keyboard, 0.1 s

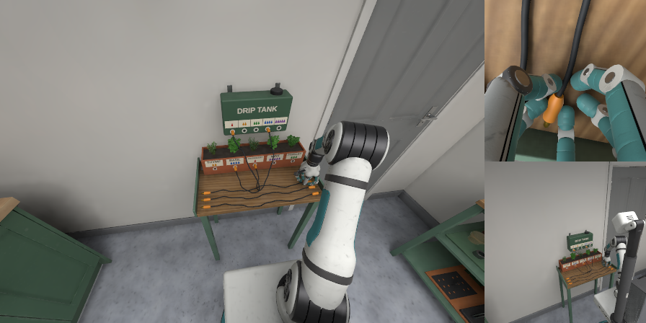R 362 717 604, 2 100 6, 44 -6 90, 25, tips 0 -19 146, 21 -7 147, 12 16 147, -12 18 147, -25 -9 147. Base. Camera 732, 0 68 73, 100 0 0

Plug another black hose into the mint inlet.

> x10 index -3 0 0 middle -1 -1 -1 ring 0 -1 0
